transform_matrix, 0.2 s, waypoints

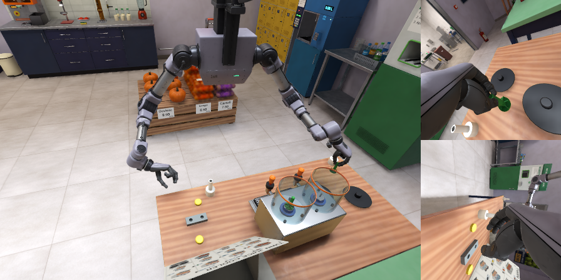R 399 -341 133, 67 38 -64, -50 87 0, 36, tips 15 21 125, 23 72 125, 5 72 126, -11 40 66, -27 38 59. L 439 601 192, 0 1 -100, -60 -80 -1, 4, tips 15 -36 124, 21 -56 125, 5 -54 125, -12 -43 56, -28 -40 50. Base. Camera 1135 -277 1038, -75 15 -64, 17 99 3
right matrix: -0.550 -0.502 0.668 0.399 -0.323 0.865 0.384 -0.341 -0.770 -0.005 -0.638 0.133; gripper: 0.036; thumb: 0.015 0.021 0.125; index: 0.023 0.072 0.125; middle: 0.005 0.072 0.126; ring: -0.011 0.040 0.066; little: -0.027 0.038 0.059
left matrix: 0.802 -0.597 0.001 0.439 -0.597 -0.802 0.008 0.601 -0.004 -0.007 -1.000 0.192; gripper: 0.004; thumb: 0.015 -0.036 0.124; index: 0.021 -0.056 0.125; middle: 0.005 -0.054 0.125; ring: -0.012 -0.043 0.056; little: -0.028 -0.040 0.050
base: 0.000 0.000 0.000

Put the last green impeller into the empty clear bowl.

right matrix: -0.548 -0.504 0.668 0.399 -0.323 0.864 0.387 -0.341 -0.772 -0.004 -0.636 0.134; index: 0.023 0.073 0.126
left matrix: 0.786 -0.618 -0.004 0.466 -0.618 -0.786 -0.002 0.568 -0.002 0.004 -1.000 0.244; gripper: 0.000; thumb: 0.017 -0.060 0.114; index: 0.020 -0.046 0.121; middle: 0.005 -0.041 0.118; ring: -0.012 -0.042 0.056; little: -0.027 -0.040 0.051
